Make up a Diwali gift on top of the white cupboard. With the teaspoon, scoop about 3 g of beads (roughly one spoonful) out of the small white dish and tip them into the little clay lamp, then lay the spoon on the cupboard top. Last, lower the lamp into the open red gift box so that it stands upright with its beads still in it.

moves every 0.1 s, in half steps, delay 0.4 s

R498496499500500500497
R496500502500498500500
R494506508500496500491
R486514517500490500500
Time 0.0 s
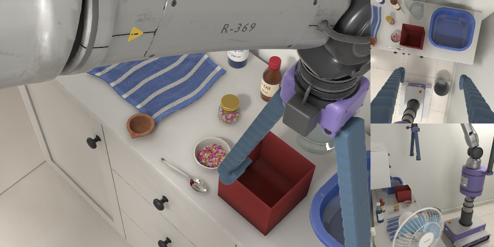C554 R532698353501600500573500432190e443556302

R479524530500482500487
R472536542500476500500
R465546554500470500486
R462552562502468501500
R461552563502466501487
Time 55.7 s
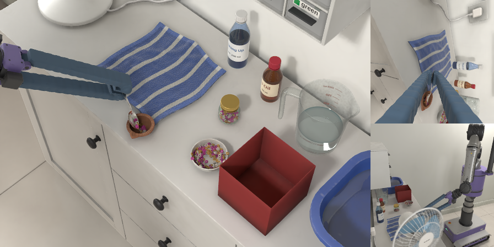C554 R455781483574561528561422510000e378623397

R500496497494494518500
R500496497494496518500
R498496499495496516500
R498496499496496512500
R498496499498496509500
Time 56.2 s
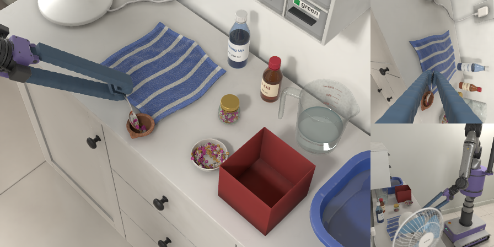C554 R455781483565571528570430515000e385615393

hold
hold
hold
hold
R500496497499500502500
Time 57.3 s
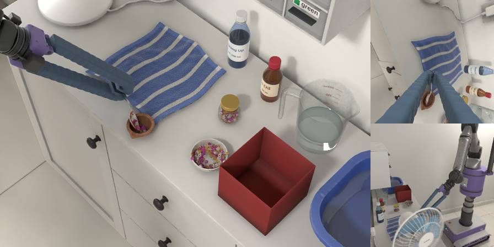C554 R455781483554580527578440521000e393609389

R498494499495494519500
R498494499497496513500
R498496499498498509500
hold
hold
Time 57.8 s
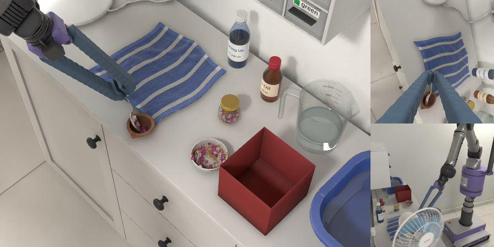C554 R455781483538589525585456528000e403605385

hold
hold
hold
R500486497
R502478497
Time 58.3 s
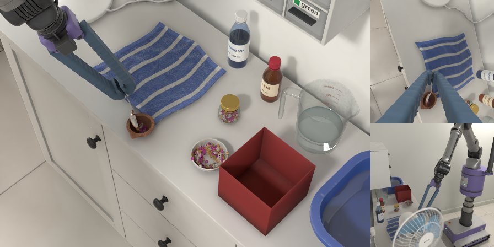C554 R455780483533591524587461530000e405604385

R516474482496498505500
R532480469493498509500
R544486461492500514500
R545492462492500514500
R534496470493500512500
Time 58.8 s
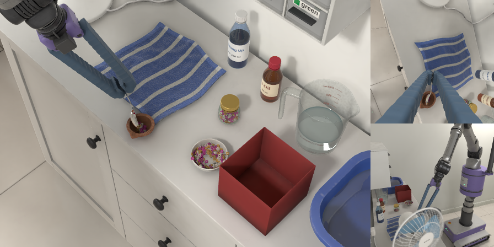C554 R456778482533591524587461530000e407602383

R519498482495500506500
R506496492
R501496496
hold
hold
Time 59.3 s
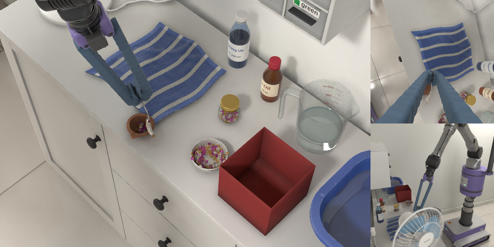C554 R467776473522596518591473533000e419601379

hold
hold
hold
R500496497
hold
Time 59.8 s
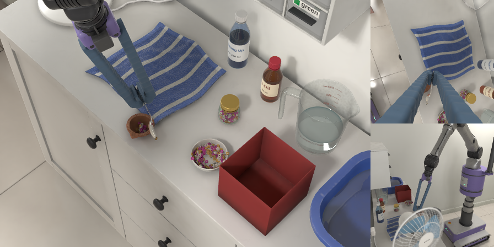C554 R467776473522596517590473533000e418601379

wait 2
R505496494499500502500
R513496487498500503500
R524496476498498506500
R536498464497498508500
R547496453493498509500
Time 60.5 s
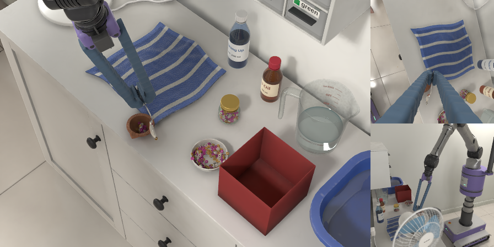C554 R468776472522596517591474533000e419601379

R556496448491498511500
R551498451493498509500
R541498461495498506500
R527496473495498503500
R516496482
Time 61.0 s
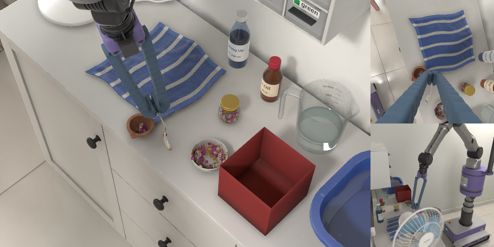C554 R479776462514598512592482536000e430601374

hold
hold
hold
hold
R501502498
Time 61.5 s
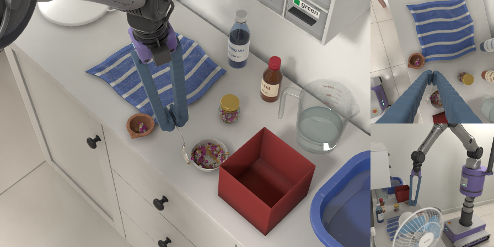C554 R486776456510599509592487538000e437602372

R503508500
R504510501
R506506502
R509502502
R510498500
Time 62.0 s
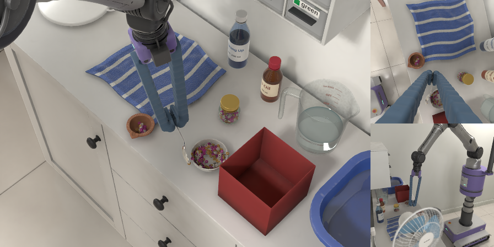C554 R487777456510599509592487538000e437603373

R509496502
R509494502
R510494503
R512492504502502501500
R515486504504506501500
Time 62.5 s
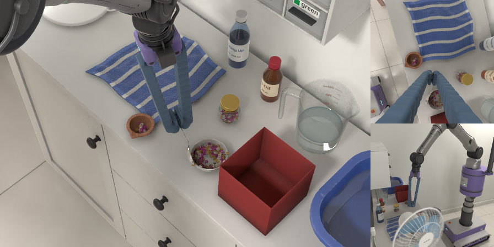C554 R489779457510599509592487538000e438605373

R519478505507510501500
R525474504508514499500
R532478502507520498500
R543486501508526496500
R551490500508530493500
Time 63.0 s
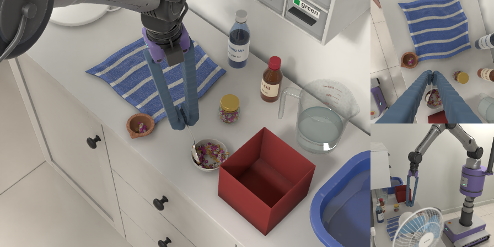C554 R493776458510599512593487533000e441605372

R552490498506532492500
R554490499507534491500
R554490499507534491500
R554490496507534491500
R554488499506534489500
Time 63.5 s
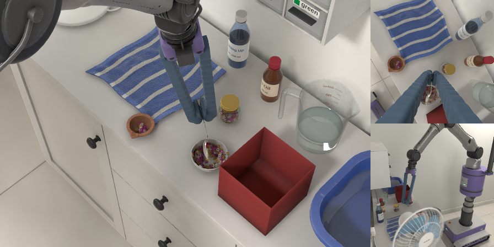C554 R506773459516597515598482508000e444603369

R554488499506534489500
R554488499506534492500
R552490498507534491500
R550496498507532491500
R542502495505528491500
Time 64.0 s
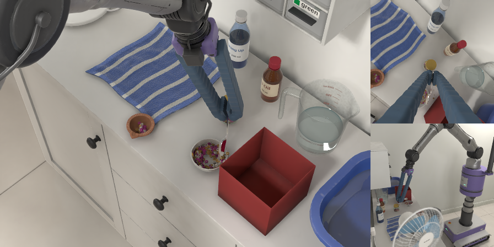C554 R521771458528595514594476475000e445606370

R531512494501524493500
R518520494499520494500
R511526493499516494500
R510526490499514494500
R507520491500512497500
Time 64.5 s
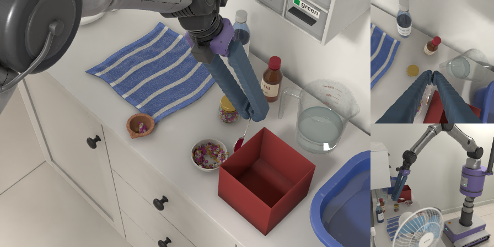C554 R533772458537593509581473449000e447612373

R504514495500508497500
hold
R498498499
hold
R500496497499500502500
